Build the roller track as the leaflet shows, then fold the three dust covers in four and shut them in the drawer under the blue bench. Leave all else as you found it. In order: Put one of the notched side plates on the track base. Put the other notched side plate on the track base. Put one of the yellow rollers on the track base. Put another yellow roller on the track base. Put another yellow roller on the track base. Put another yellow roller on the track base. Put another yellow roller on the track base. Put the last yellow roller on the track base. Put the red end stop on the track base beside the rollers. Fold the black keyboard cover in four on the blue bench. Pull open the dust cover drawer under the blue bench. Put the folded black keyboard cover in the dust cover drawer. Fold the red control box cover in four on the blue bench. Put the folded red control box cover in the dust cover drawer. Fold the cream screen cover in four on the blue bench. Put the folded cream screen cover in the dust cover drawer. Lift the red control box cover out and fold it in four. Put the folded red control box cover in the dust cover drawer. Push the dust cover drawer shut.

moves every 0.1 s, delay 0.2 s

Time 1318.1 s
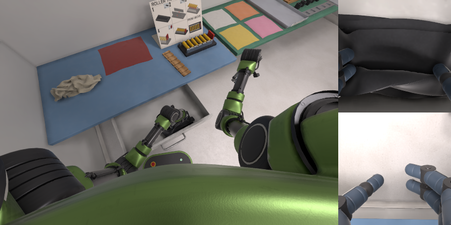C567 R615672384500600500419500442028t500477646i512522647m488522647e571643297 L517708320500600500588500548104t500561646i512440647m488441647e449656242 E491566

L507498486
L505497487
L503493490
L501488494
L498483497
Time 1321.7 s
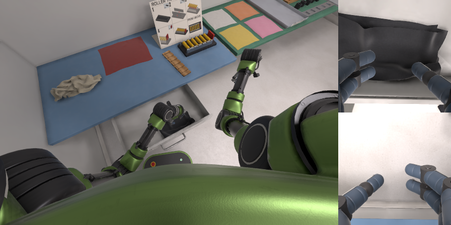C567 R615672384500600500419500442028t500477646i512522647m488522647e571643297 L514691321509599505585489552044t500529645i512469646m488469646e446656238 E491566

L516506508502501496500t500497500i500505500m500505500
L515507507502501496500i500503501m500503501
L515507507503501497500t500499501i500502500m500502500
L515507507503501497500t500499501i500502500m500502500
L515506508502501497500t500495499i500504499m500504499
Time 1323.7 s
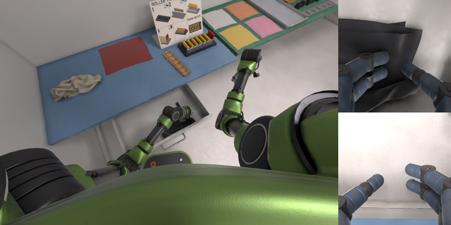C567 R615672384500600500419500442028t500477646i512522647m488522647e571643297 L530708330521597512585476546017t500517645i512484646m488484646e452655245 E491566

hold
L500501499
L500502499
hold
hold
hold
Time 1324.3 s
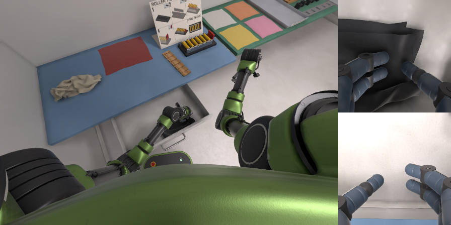C567 R615672384500600500419500442028t500477646i512522647m488522647e571643297 L530709330521597512585476547017t500518646i512484646m488483646e452655245 E491566

hold
L499501499i500499501
L499502499
hold
Li500498501
Lm500499501
hold
Li500497501
hold
L500502500
L502502503i500496501
L505502507m500498501
L507502510
L508502511
L510502511
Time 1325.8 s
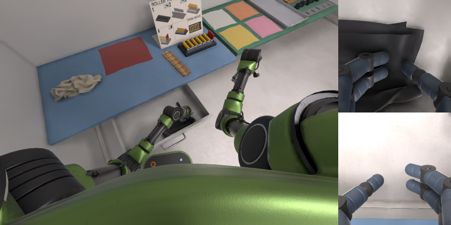C566 R615672384500600500419500442028t500477646i512522647m488522647e571643297 L531709331521597512585476547017t500518646i512484646m488484646e452655247 E491566

L511502511
L513502510m500497501
L514502510i500497502
L515502509
L515502509
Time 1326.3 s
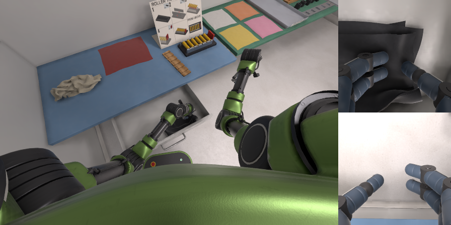C566 R615672384500600500419500442028t500477646i512522647m488522647e571643297 L535709335521597512585476547017t500518646i512483646m488484646e456654251 E491566

L515502509
L515502509
L516502509
L515502509m500498501
L513500507i500496501
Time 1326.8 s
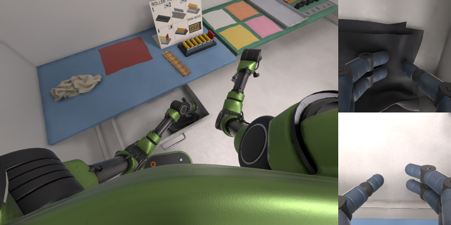C566 R615672384500600500419500442028t500477646i512522647m488522647e571643297 L541709339521597512585476546017t500518646i512483647m488483647e461652256 E491566

L511497505
L507492503
L503487501t500501500i500496501m500498501
L498481500i500498500m500499500
L493477499501500501500t500504500i500498499m500497499
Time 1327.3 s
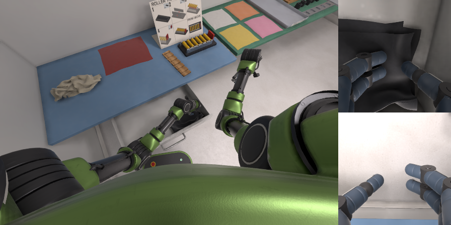C567 R615672384500600500419500442028t500477646i512522647m488522647e571643297 L546708342521597511585476547020t500518646i512480647m488482647e464650260 E491566

L486472499501500503500t500506500i500498499m500496499
L479468500501500505500t500504500i500499499m500498499
L474465500502499506500t500508500i500494500m500493500
L472464500502499507500t500504500i500496500m500496500
L471464500502499507500t500510500i500490500m500490500
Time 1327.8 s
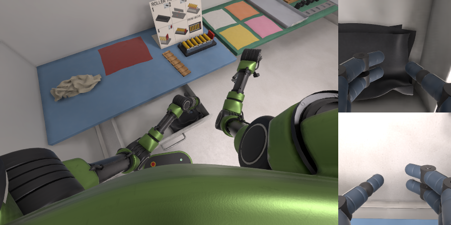C567 R615672384500600500419500442028t500477646i512522647m488522647e571643297 L541699342518598513586478546028t500523646i512478646m488478646e463651259 E491566

L472463500502499508500t500503500i500496500m500496500
L472463501502499507500t500510500i500490500m500490500
L473465500502499507500t500508500i500492500m500492500
L479475500i500493500m500493500
L487485499
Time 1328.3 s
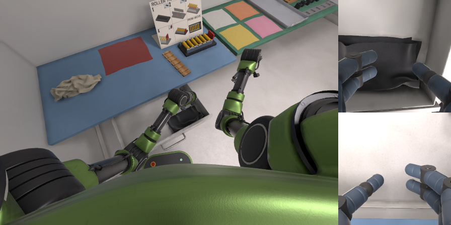C567 R615672384500600500419500442028t500477646i512522647m488522647e571643297 L531685343509598516587485547050t500534646i512467647m488467647e460652257 E491566

L494494499500500502500
hold
hold
hold
L485494505502500502500t500504500i500496500m500496500
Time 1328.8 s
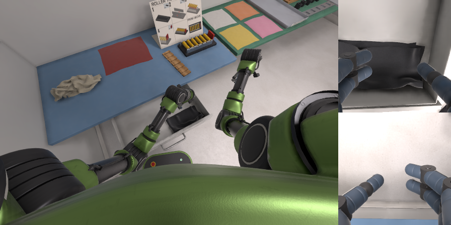C567 R615672384500600500419500442028t500477646i512522647m488522647e571643297 L526680343505598517587488547059t500539646i512462647m488463647e460652257 E491566

L470489511504499505500
L457485516505498507500t500508500i500492500m500492500
L453483517505498508500t500503500i500496500m500496500
L451483518505498508500t500509500i500491500m500491500
L451482518506498508500t500504500i500496500m500496500
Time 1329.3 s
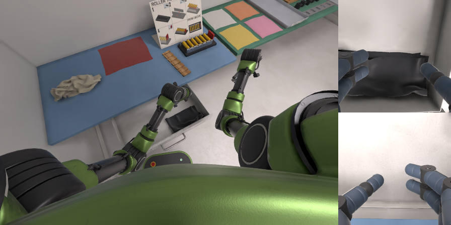C567 R615672384500600500419500442028t500477646i512522647m488522647e571643297 L518677346500598520587490548071t500545646i512457647m488457647e459652258 E491566

L451482518506498508500t500510500i500490500m500490500
L451483518506497509500t500504500i500496500m500495500
L452484520506498508500t500509500i500491500m500491500
L453487523506498508500t500505500i500495500m500495500
L455491527506500507500t500506500i500493500m500494500
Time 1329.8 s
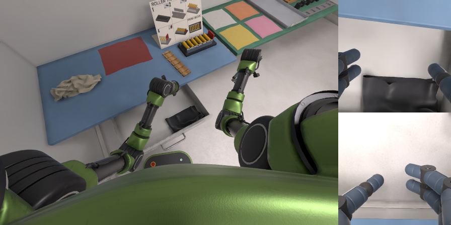C567 R615672384500600500419500442028t500477646i512522647m488522647e571643297 L499670354489596527587496549090t500554646i512448647m488447647e455652258 E491566

L457496532506501506500t500505500i500495500m500495500
L458500535506502505500
L459502537506502505500t500504499i500496499m500496499
L460502537506502504500
L460502537506503504500t500503500i500496500m500496500
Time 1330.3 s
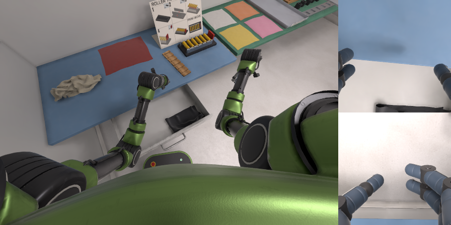C567 R615672384500600500419500442028t500477646i512522647m488522647e571643297 L482668366481592534587499549106t500562646i512439647m488439647e453652262 E491566

L460502537506503504500
L460502538506503505500t500503500i500497500m500497500
L460503538507502505500
L460503538507502505500t500503500i500497500m500497500
L460503537507502504500
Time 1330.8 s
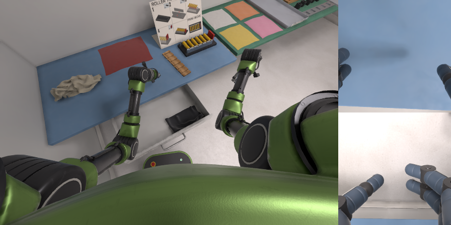C566 R615671390500600500418500442028t500477646i512522647m488522647e570641303 L466668388478588542589501545115t500567646i512434647m488434647e449648275 E491566

L459502537506503504500t500503500i500497500m500497500
L459502537506503504500
L460502538506503504500t500503500i500497500m500497500
L460502537506503504500i500498500m500498500
L460502538507502504500t500503500i500497500m500497500
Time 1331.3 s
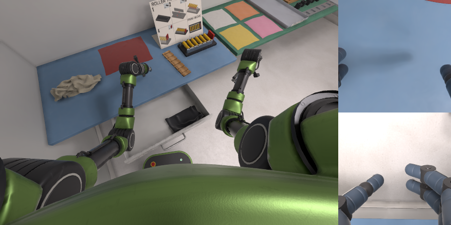C566 R615671390500600500418500442028t500477646i512522647m488522647e570641303 L451669403474583550591503542124t500571645i512430646m488430647e446645283 E491566

L460502537507502504500
L461503537507502504500t500502500m500498500
L464503535505502504500
L468505532504502503500
L475507528
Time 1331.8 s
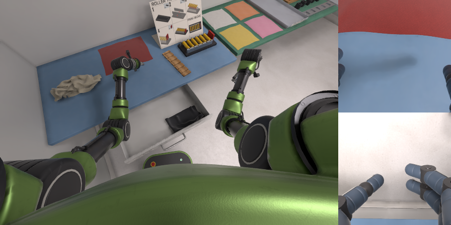C566 R615671390500600500418500442028t500477646i512522647m488522647e570641303 L436670418472577557592504540126t500575645i512426646m488426646e441640293 E491566

L480509524502501501500
L485510522
L487510520
L488510520
L488511520
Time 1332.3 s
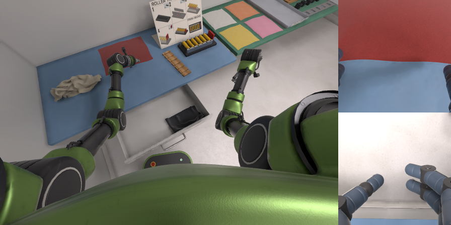C566 R615671390500600500418500442028t500477646i512522647m488522647e571641303 L427674429471575560592505538126t500575645i512426646m488426646e437633302 E491566

L490511516
L492511512
L495510506
L498509502
L499508499
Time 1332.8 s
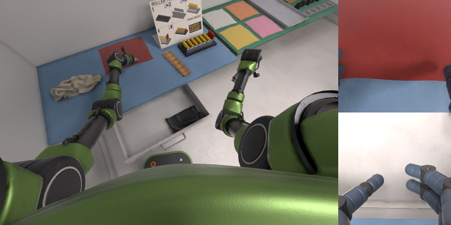C566 R615671390500600500418500442028t500477646i512522647m488522647e571641303 L423678437471575560592505538126t500575645i512426646m488426646e434624310 E491566

L500506499
L500505499
L500504498
hold
hold
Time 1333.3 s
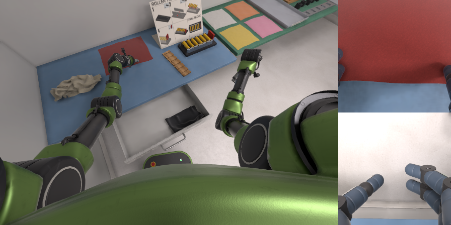C566 R615671390500600500418500442028t500477646i512522647m488522647e571641303 L423682437471574560592505538126t500575645i512426646m488426646e434622312 E491566

hold
R491498502500498500500 L500501498
R481497504500497500500 L500502497
R473496506500496500500 L502502494m500501500
R470495507500495500500 L504502490
R469495508500495500500 L506502487
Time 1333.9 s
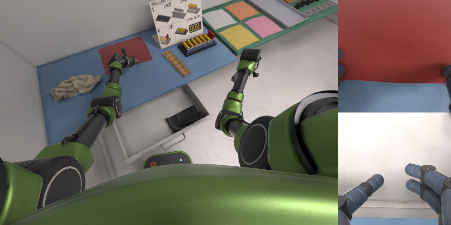C566 R613671390500600500419500441028t500477646i512522647m488522647e570641303 L423682437471574560592505538126t500575645i512426646m488425646e434622312 E491566

R469495508500495500500 L507502485m500501501
R469496508500495500500 L508502484
R469496507500494500500 L508502483
R469495507500494500500 L510502480
R469495507500494500500 L512502477
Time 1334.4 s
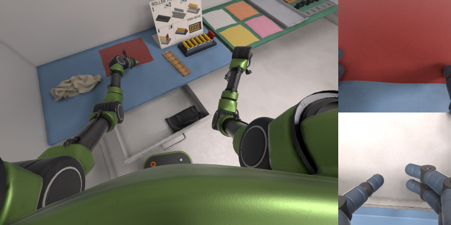C566 R602669394500600500423500436028t500477646i512522647m488522647e566642304 L425682434471574560592505538126t500575645i512426646m488425646e435627308 E491566

R469495508500495500500 L513502474m500502501
R469495508500495500500 L514502472t500500501
R469495508500495500500 L514502471
R469496508500495500500 L515502470
R470496508501495500500 L516502470t500499500
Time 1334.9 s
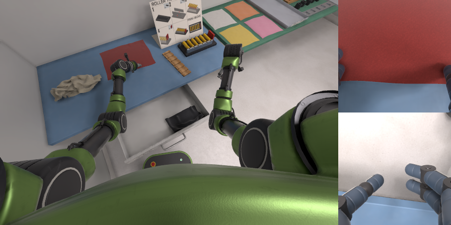C566 R590668397500600500428500431028t500477646i512522647m488522647e562642305 L429682426471574560592505538126t500575645i512426646m488426647e438635299 E491566

R470496507501495500500 L516502470m500501500
R469496507500495500500 L515502470
R469496507500494500500 L515502470
R469496507500493500500 L515502470
R469497506500492500500 L516502471
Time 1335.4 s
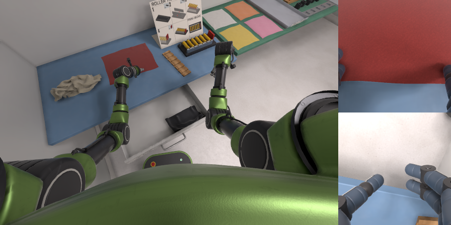C566 R578666400500600500433500426028t500477646i512522647m488522647e558641307 L435682415471574560592505538126t500575646i512426646m488426647e440643288 E491566

R469497506500490500500 L515502470
R469498505500489500500 L515502470
R469498505500488501500 L515502470
R468498505500488501500 L515502471
R468498505500488501500 L515502471t500499499
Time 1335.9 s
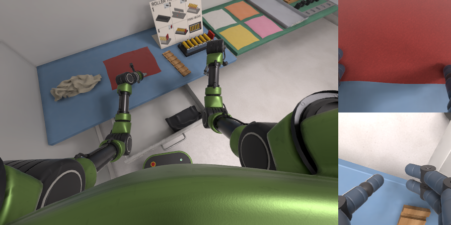C566 R566666403501600500442500419028t500477646i512522647m488522647e554640308 L441682404471574560592505538126t500575646i512426646m488426647e443648277 E491566

R469498505500488500500 L515502471
R469499505500488500500 L516502470
R469499504501488500500 L516502470
R468498504501488500500 L515501470
R468498505501488500500 L515501471t500501501
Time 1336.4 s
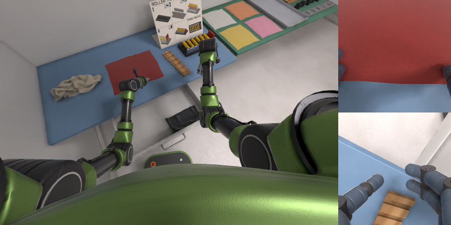C566 R554665405500600499456500410028t500477646i512522647m488522647e550640309 L447682393471574560592505538126t500574645i512426646m488426646e444651267 E491566

R469498505500488500500 L515501471
R469498505500488500500 L515501471
R469498505500488501500 L515502471
R469498505500488501500 L514502472
R469498505500489500500 L513502475
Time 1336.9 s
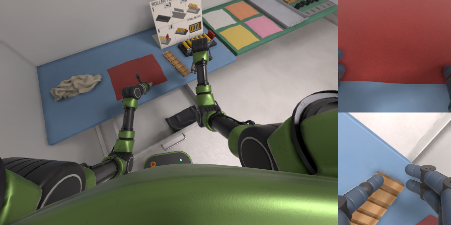C566 R542665408500600500471500404028t500477646i512522647m488522647e546639310 L452682383471574560592505538126t500576645i512426646m488426647e445654257 E491566

R468499504500489500500 L511502479t500499500
R469499504500488500500 L509502482
R470498504500489500500 L508502484
R478499503501492501500
hold
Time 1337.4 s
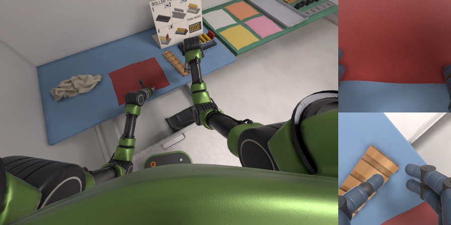C567 R530666403500600500486500401028t500477646i512522647m488522647e543638306 L457683367471574560592505539126t500575645i512426646m488426647e445656242 E491566

L502502496
R499499500500499500500 Lt500499501
hold
R500499499
R499499499 L500501499t500498500i500501500
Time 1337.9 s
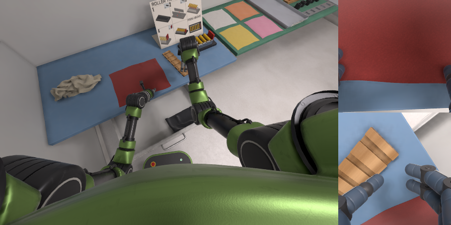C566 R525664411500600500493500400028t500477646i512522647m488522647e541636313 L459682372471574560592505538126t500575645i512426646m488426646e444655247 E491566

R495500500500499500500 L500497499t500492502i500507502m500507502
R491500501 L500492499t500483505i500514504m500514504
R488501502500498500500 L499488499t500471506i500523505m500524506
R487501502500498500500 L498485500500499500500t500466503i500526504m500527504
R486500502500498500500 L494485500499496498500t500473500i500521502m500521502
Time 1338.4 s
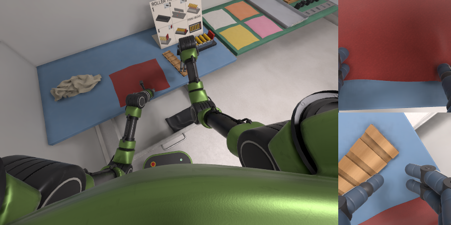C566 R523665411500600500494500400028t500477646i512522647m488522647e540636313 L459681371471575560592505538111t500563649i512436649m488435649e444655247 E491566

R486500502500498500500 L489487502498493495500t500522494i500486495m500485495
R485500502500498500500 L484490502497489492500t500522495i500489495m500489495
R486501502500498500500 L480492504497487490500t500503495i500503495m500504495
R486501502501498500500 L478493504497486489500t500497497i500503498m500504497
R486501502501497500500 L477493504497486489500t500502499i500499499m500497499
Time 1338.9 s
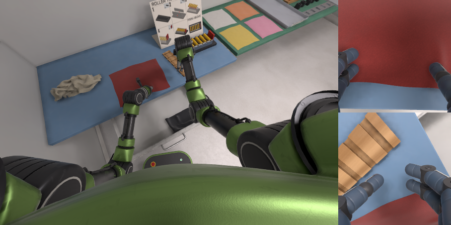C566 R518665412500600500497500400028t500477646i512522647m488522647e538634315 L455676372471577556589501545096t500557648i512445648m488444649e445654249 E491566

R485501502 L477492504496485489500t500507499i500492499
R485500502500497500500 L477492503496485489500t500502500i500498500m500498500
R486500502 L476493504496485489500
R486501502500498500500 L476493504496485489500t500497500i500504500m500503500
R486501502500498501500 L476493504496485489500t500497500m500504500
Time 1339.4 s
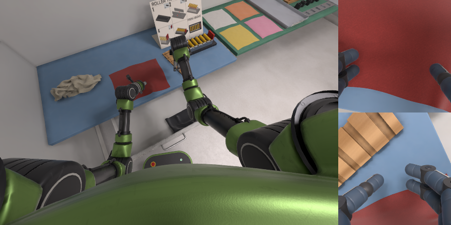C566 R512666414500600500500500400028t500477646i512522647m488522647e536633316 L446674373473584547578491562092t500556646i512446647m488446647e444654253 E491566

R486501502500498501500 L476493504497485489500t500497500i500504500m500504500
R486501502500498500500 L476493504497485489500t500496500i500504500m500504500
R486501502500498500500 L476494503497485489500i500505500m500504500
R486501502500497500500 L477493503496486489500t500496500i500505500m500504500
R486501502 L477494504496486490500t500496500i500505500m500504500
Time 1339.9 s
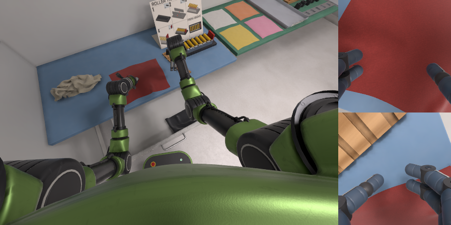C566 R507666415500600500503500400028t500477646i512522647m488522647e534631317 L437672375478590537562484577083t500551646i512452647m488451647e443653259 E491566

R486502502500498500500 L478495504496486491500t500496500i500505500m500504500
R486503502501498500500 L480497504495487492500t500493500i500505500m500504500
R487503503501498500500 L482500504495488493500t500496500i500505500m500505500
R487504503501498500500 L483501505494488494500t500496500i500505500m500505500
R487505503500498500500 L484502504494488495500t500496500i500505500m500505500
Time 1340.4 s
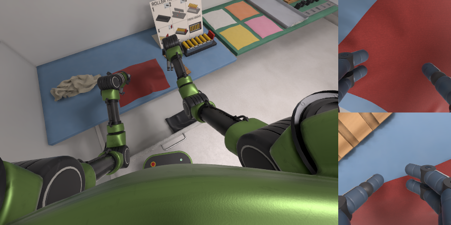C566 R501667416500600500506500400028t500477646i512522647m488522647e531629318 L429670377484595528544481588069t500544646i512459647m488457647e441652264 E491566

R487505502500498500500 L484502505494489495500t500496500i500505500m500505500
R487505502500498500500 L484503504494489495500t500495500i500505500m500505500
R487504502500498500500 L484503504494489495500t500495500i500505500m500505500
R487505503500498501500 L483503504494489495500t500495500i500505500m500505500
R487505503500498501500 L484503505494489495500t500494500i500505500m500505500
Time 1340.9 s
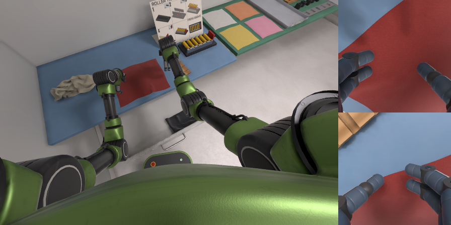C566 R496670417500600500509500400028t500477646i512522647m488522647e529627320 L422672378488598518529486595056t500538646i512466647m488464647e439650271 E491566

R487505503500498501500 L484502505495489494500t500494500i500505500m500506500
R486505502500498500500 L484503505494489494500t500494500i500505500m500506500
R486505502501498500500 L484503504494488495500t500494500i500504500m500506500
R487505502501498500500 L484503504494489495500t500495498i500504499m500504499
R488505502500498500500 L484503504494489495500t500485495i500511497m500511497
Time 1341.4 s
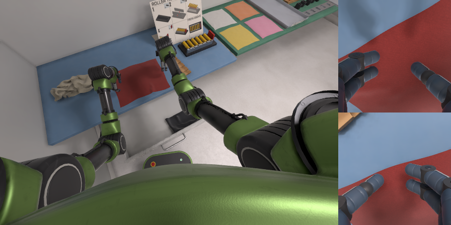C566 R490672419500600500511500401028t500477646i512522647m488522647e526625322 L416673380494599509514492599040t500529646i512473647m488472647e436647277 E491566

R489505503500498500500 L485503504495489495500t500497499i500502499m500502499
R491507502 L488505503496491496500t500493499i500505499m500506499
R493510501 L492508502t500503502i500498501m500499501
R496512500 L495511501499497499500t500496500i500503500m500503500
R498512499 L498513500t500503501i500497501m500498501
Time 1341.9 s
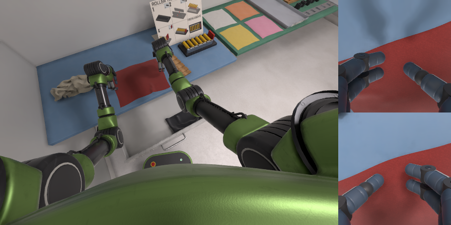C566 R486675420500600500514500401028t500477646i512522647m488522647e524622323 L410675382499600501499499600022t500519644i512480645m488480645e433644283 E491566

R500509498 L500510499t500503501i500499501m500499501
R501505498 Li500498501
L501502499500500500500
R501500499
hold
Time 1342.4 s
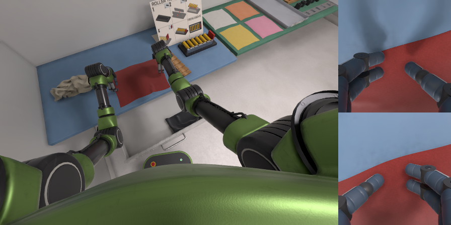C566 R485679420500600500514500401028t500477646i512522647m488522647e523621323 L409679382500600500498500600027t500522645i512478646m488478647e432644283 E491566

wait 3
R501499499
R502499499 L502498500
hold
hold
L501499499
hold
hold
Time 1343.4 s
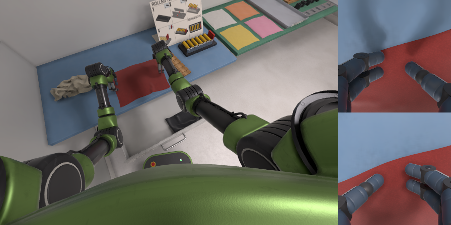C566 R485679420500600500514500401028t500477646i512522647m488522647e523621323 L410679382500600500498500600027t500522645i512478646m488478647e432644283 E491566

R501502498 L501502499
R501504497 L502504499
R501506497 L503506499
R501506497 L503506499
R501505498 L503505499
R501504498 L502504499
R501503499 L501503499
